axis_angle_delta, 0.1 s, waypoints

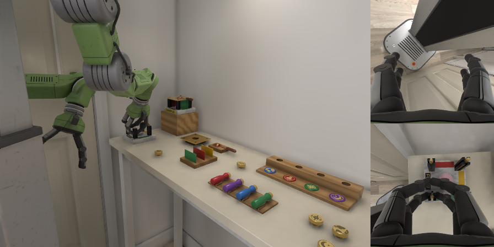R 463 -34 58, 28 42 -86, 83 -55 0, 0, tips 18 -7 142, 18 3 140, -18 12 145, -18 -13 145. L 115 31 50, -53 2 -85, -65 64 41, 126, tips 18 74 147, 18 -74 147, -18 -74 147, -18 74 147. Base. Camera -425 -572 370, 91 31 -27, 32 -95 1

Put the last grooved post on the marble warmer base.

right position: 0.0 0.0 0.0; rotation: -0.80 0.28 0.53 0.1; thumb: 0.0 -0.3 0.0; index: 0.0 0.3 0.1; middle: 0.0 -1.0 -0.4; ring: 0.0 1.1 -0.4
left position: 0.0 -0.1 0.0; rotation: -0.86 -0.50 -0.05 0.1
base: 0.0 -0.1 0.0
